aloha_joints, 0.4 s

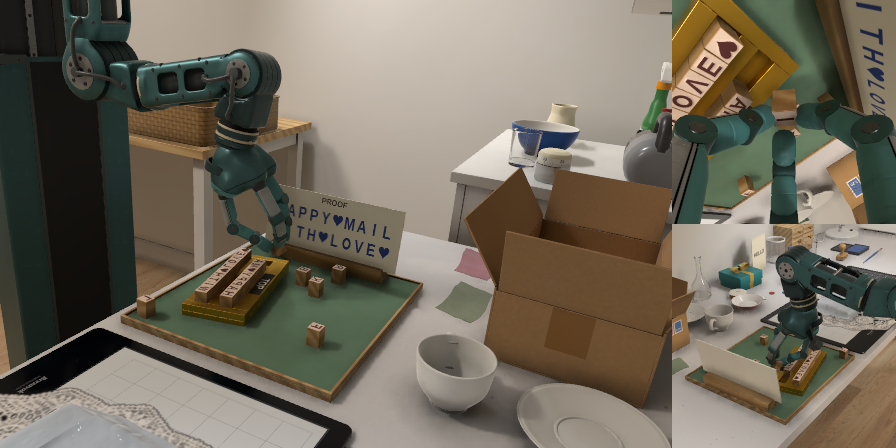R joints -18 -7 109 -6 -113 -26, 355 107 77, 34 30 -89, 65 61 45, 13, tips 0 -16 152, 16 9 152, -9 5 149. Torso joints 753. Base. Camera 923 -443 399, -60 72 -35, 75 65 8
[-0.321, -0.125, 1.906, -0.113, -1.980, -0.459, 0.09, 0.000, -0.016, 0.152, 0.016, 0.009, 0.152, -0.009, 0.005, 0.149, 0.753, 0.000, 0.000, 0.000]

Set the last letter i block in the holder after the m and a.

[-0.425, -0.007, 1.794, -0.451, -1.972, -1.239, 0.00, 0.000, -0.010, 0.150, 0.007, 0.004, 0.148, -0.009, 0.004, 0.148, 0.753, 0.000, 0.000, 0.000]
